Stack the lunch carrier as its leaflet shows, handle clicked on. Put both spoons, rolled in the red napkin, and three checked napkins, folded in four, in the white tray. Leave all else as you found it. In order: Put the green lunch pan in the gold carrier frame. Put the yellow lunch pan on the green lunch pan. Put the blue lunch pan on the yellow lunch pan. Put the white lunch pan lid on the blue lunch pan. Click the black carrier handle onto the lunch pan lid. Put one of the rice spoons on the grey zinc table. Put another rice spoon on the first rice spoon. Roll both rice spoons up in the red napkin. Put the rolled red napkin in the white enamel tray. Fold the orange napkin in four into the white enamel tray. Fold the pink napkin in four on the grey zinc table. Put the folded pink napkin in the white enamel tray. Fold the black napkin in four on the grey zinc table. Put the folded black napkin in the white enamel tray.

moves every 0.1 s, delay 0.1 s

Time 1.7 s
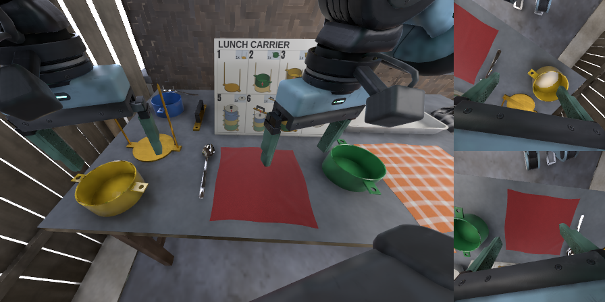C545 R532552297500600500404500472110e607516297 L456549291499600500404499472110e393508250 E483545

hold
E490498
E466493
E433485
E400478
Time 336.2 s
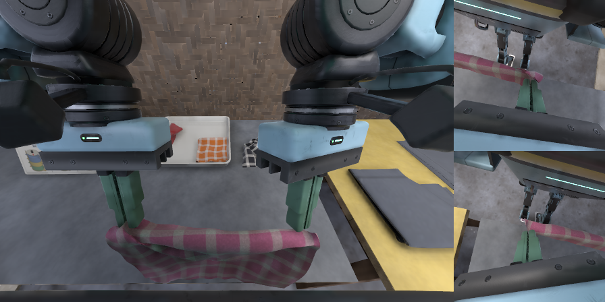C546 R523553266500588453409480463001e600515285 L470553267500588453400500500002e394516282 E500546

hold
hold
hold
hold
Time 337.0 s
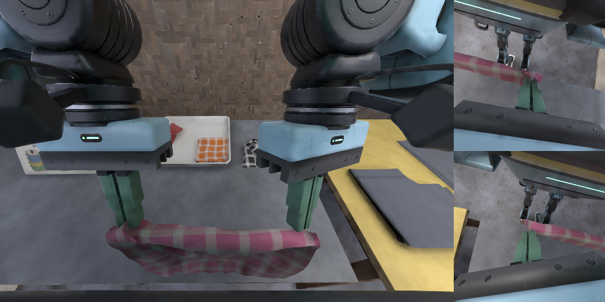C546 R523553266500588453409480463001e600515285 L470553267500588453400500500002e394516282 E500546

hold
hold
hold
hold
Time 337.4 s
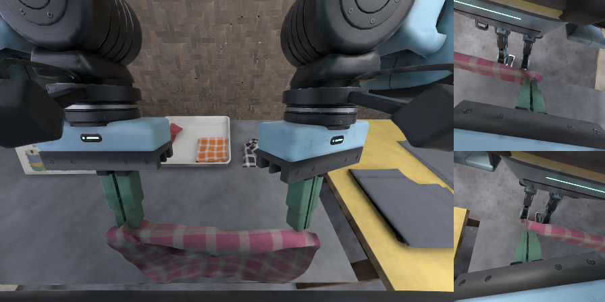C546 R523553266500588453409480463001e600515285 L470553267500588453400500500002e394516282 E500546

hold
hold
hold
hold
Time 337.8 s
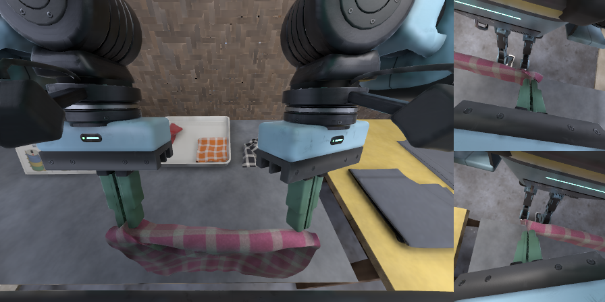C546 R523553266500588453409480463001e600515285 L470553267500588453400500500002e394516282 E500546

hold
hold
hold
hold
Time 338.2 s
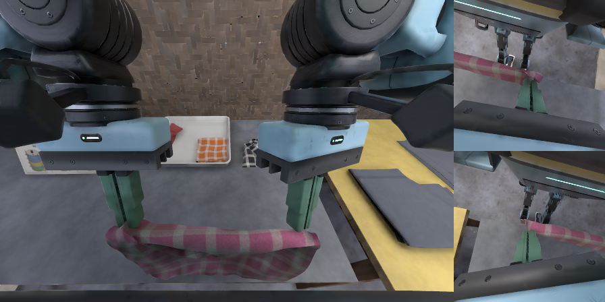C546 R523553266500588453409480463001e600515285 L470553267500588453400500500002e394516282 E500546

hold
hold
R500506507500498501500 L500506506
R500512513500496503500 L500513512
R500516516500495503500 L500516516
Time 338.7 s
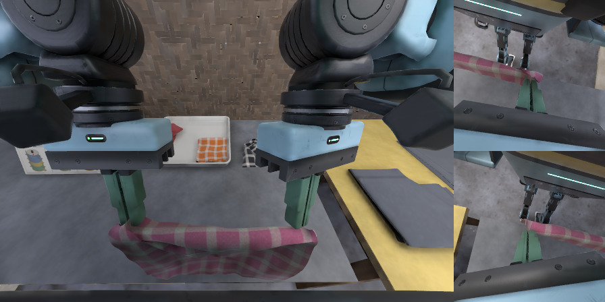C546 R523556269500588453411478460001e600517286 L470556269500588453400500500002e394518283 E500546

R500516516500495503500 L500515516
R500515514 L500515515
R500514514501499500500 L500515514501500500500
R500515514 L500514514
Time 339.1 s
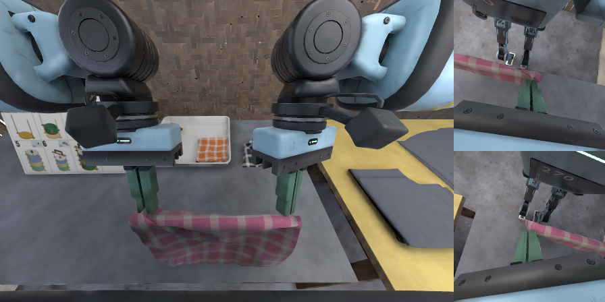C546 R523562275500588453413477456001e599522288 L470562275500588453400500500002e395522285 E500546

R500515514501500500500 L500515514501500500500
R500515514 L500515514
R500514514501500500500 L500515514501499500500
R500514514501500500500 L499515514e502504502
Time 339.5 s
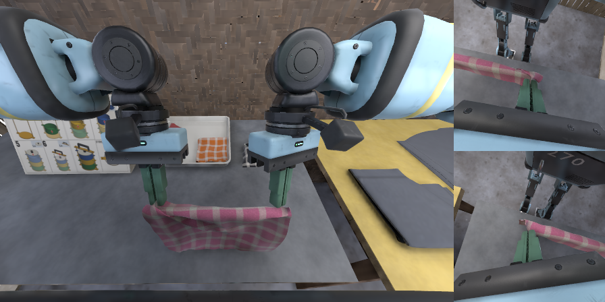C546 R523568281500589454413477456001e599525289 L470568281500589454400500500002e396525286 E500546

R500515514502500500500 L499515514502500500500
R500515514 L500514514
R500515513e500505501 L500514514
R500515514 L500515514501500500500
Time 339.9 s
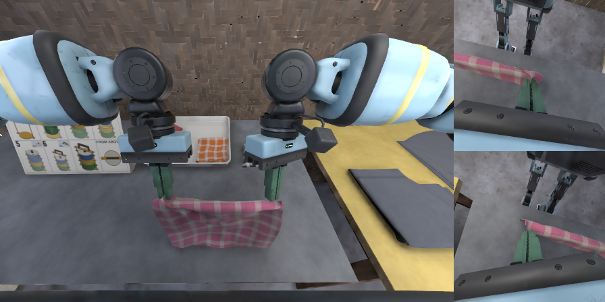C546 R523575287500589455413478455001e598529290 L470574287500589455400500500002e396527287 E500546

R500514514501500500500 L500515514
R500515514502500500500 L500515514502500500500
R500515515503500500500 L500515515503500500500
R500514515503500500500 L500515515503500500500
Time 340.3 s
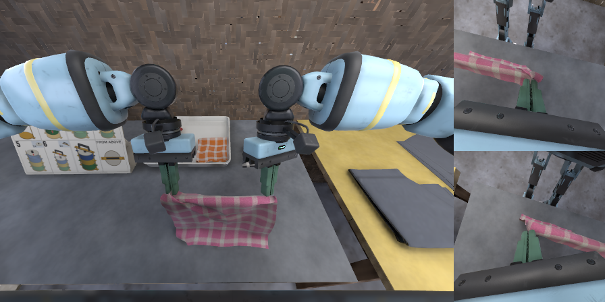C546 R523582294500591457413479455001e596533292 L470582294500591458400500500002e398531289 E500546

R500514515503500501500 L500515515503500500500
R500515515503500501500 L500515515503500500500
R500515515503500500500 L500515515503500500500
R500515515503500500500 L500515515503500500500
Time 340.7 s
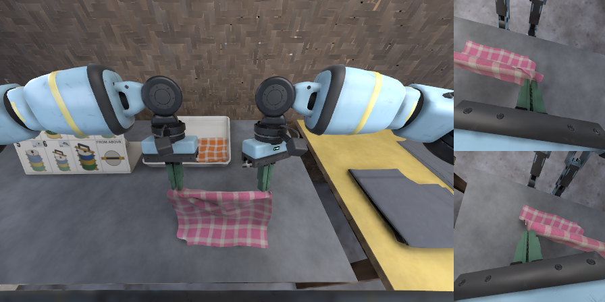C546 R523588300500592461413480454001e595536292 L470588300500592461400500500002e399535290 E500546

R500515515503500500500 L499514515503500500500
R500515515503500500500 L500515515503500500500
R500515515503500500500e496503502 L500515515503500500500
R500515515503500500500 L500515515503500500500
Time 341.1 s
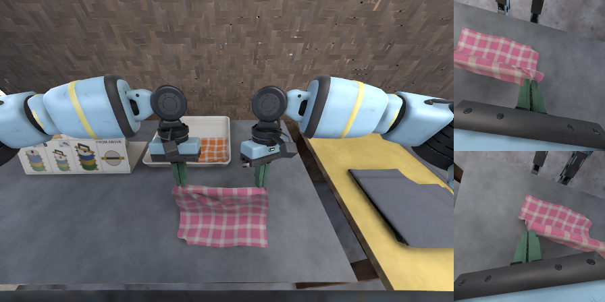C546 R523595307500594465413482453001e594538293 L470595307500594465400500500002e401537291 E500546

R500514515503500500500 L500514515503500500500e504502502
R499514515503500500500 L500514515503500500500
R500514515503500500500 L500515515503500500500
R500515515503500500500 L499516515503500500500
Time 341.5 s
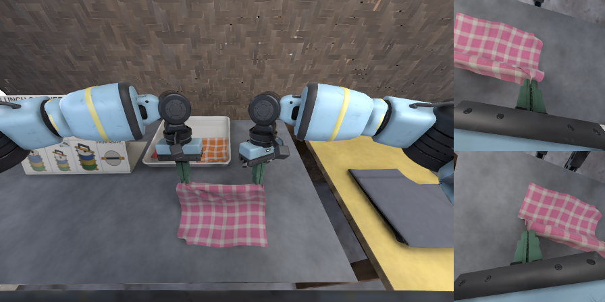C546 R523601313500595469413484453001e592541294 L470601313500595469400500500002e403540293 E500546

R500515515503500500500 L500514515504500500500
R500515515504500500500 L500514515504500500500
R500514515504500500500 L500515515504500500500
R500515515504500500500 L500515515504499500500
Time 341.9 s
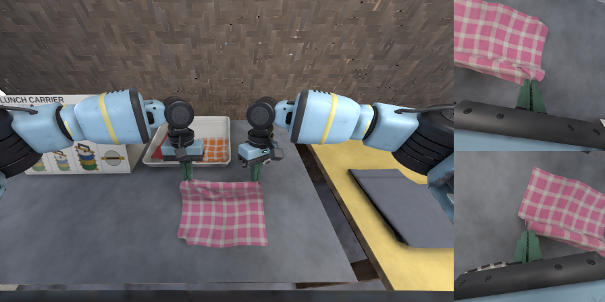C546 R523607320500596474413487452001e590544295 L470608320500596474400500500002e405543294 E500546

R500515515504500500500 L500515515504499500500
R500514515504500500500 L500514515504500500500
R500514516504500500500 L500514515504500500500
R500515515504500500500 L500514515504500500500
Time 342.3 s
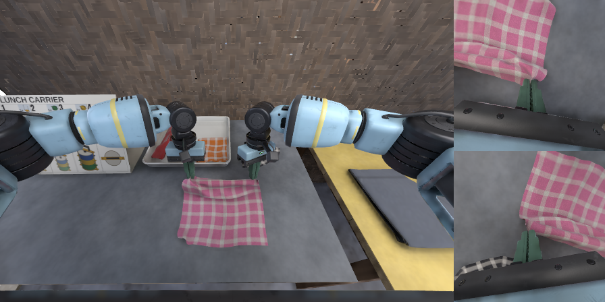C546 R523614326500598479413490451001e587547296 L470614326500598479400500500002e407546294 E500546

R500515515504500500500e494503502 L499515515504500500500
R500513514504500500500 L499513514504500500500e505503502
R500511514504500500500 L500512513504500500500
R500511513505500501500 L501511514504500500500
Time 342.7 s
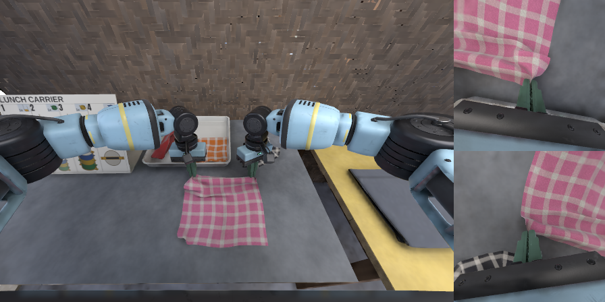C546 R523619331500599484413492451001e585548296 L470619331500599484400500500002e409547295 E500546

R500512512504500501500 L500512513504500500500
R500511513504500500500 L500511513504500500500
R499510512504500500500 L499511512504500500500
R500507507 L500507507503500500500
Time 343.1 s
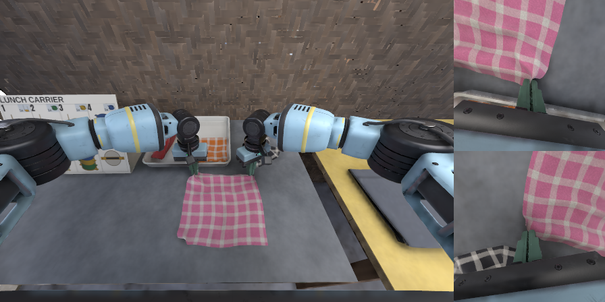C546 R523624337500600490413495450001e583551297 L470624338500599490400500500002e412550296 E500546

R500503502501500500500 L500502502
R500500500
hold
R500500501500500500518 L499500500500500500520
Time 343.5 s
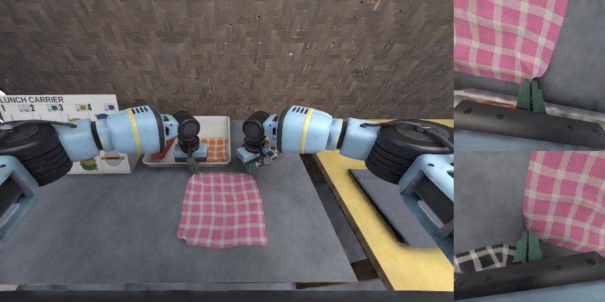C546 R523625338500600491413495450001e583551297 L470625338500600491400500500002e412550296 E500546

R502500502 L498500501
R503500502500500500512 L497500501500500500517
R503499502501500500500 L495499501501500500500
R503499502 L494499500502500500500
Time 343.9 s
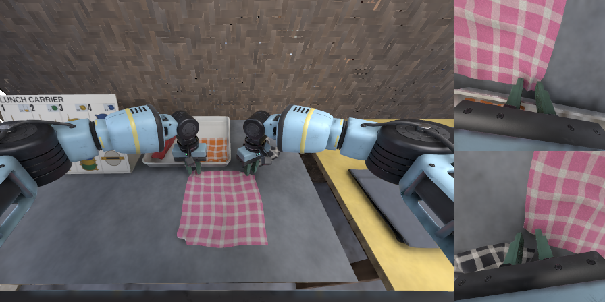C546 R524625339500600492413496450023e583551297 L468625338500600492400500500023e411550295 E500546

R504498502502500500500 L494498500502500500500
R505498502502500500503 L494497500502500500505
R504495501502499500500 L496492499502504500500
R503492499502498500500 L498486497502508500500
